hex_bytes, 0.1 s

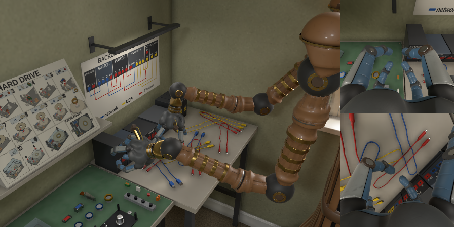R -16 931 1355, -17 98 -10, -78 -8 62, 23, tips 0 -21 163, 146 0 157, 0 21 163, -146 0 157. L -214 842 1146, -76 44 47, 10 -63 77, 43, tips 0 31 179, 31 0 179, 0 -31 179, -31 0 179. Base. Camera 1011, 0 49 87, 100 0 0

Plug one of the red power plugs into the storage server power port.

7F67FE7FA800800800E288008008008008008008008008008008008007FB80E7F7800800800C7B800800800800800800800800800800800800810822802
